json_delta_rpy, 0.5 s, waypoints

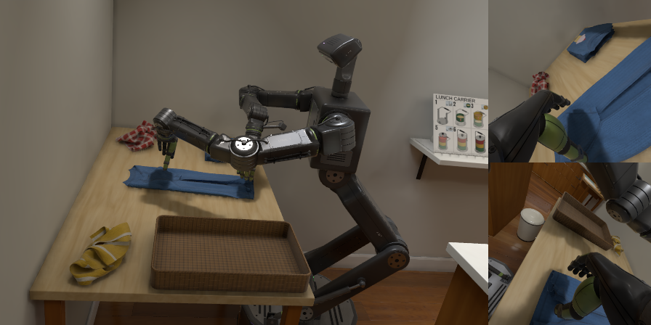R 302 82 88, 0 -3 -100, 9 100 -3, 70, tips 15 5 125, 21 89 125, 4 90 125, -12 90 121, -27 90 109. L 610 81 88, 7 -4 -100, -2 100 -4, 96, tips 15 10 124, 21 -99 126, 4 -104 125, -12 -104 122, -28 -100 105. Base. Camera 353 1556 722, -1 -93 -38, -99 -4 13

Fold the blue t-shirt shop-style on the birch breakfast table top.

{"right": {"position": {"x": 2.1, "y": 0.0, "z": -1.0}, "rotation": {"roll": -0.4, "pitch": -0.3, "yaw": -0.1}, "grip": 0.72, "thumb": {"thumb_x": 0.8, "thumb_y": -0.2, "thumb_z": 0.1}, "index": {"index_x": 0.2, "index_y": 0.4, "index_z": -0.4}, "middle": {"middle_x": -0.1, "middle_y": -0.4, "middle_z": 0.1}, "ring": {"ring_x": 0.1, "ring_y": 0.0, "ring_z": 0.0}, "little": {"little_x": -0.1, "little_y": 1.0, "little_z": 0.0}}, "left": {"position": {"x": 2.1, "y": 0.3, "z": -1.5}, "thumb": {"thumb_x": 0.1, "thumb_y": 0.0, "thumb_z": 0.0}, "index": {"index_x": 0.3, "index_y": -4.7, "index_z": -1.4}, "middle": {"middle_x": 0.0, "middle_y": -0.7, "middle_z": -0.1}, "ring": {"ring_x": -0.1, "ring_y": 0.8, "ring_z": -0.1}, "little": {"little_x": -0.9, "little_y": -2.1, "little_z": -1.2}}, "base": {"forward": -30.4, "left": -3.5, "turn_left": 2.6}}
